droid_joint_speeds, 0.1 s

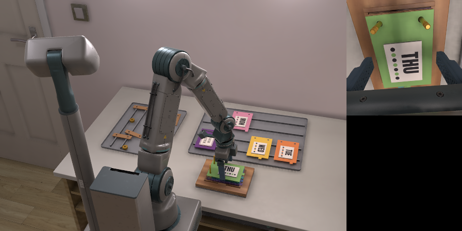R joints 5 22 -25 135 18 24 48, 374 -171 66, 1 -5 -100, 100 -4 2, 97. Torso joints 499. Base. Camera -898 -452 1285, 75 28 -59, 31 -95 -6

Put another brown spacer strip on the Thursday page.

[-0.47, -0.49, -0.39, -0.11, -0.50, 0.56, 0.53, 0.12, 0.000, 0.000, 0.000, 0.00]
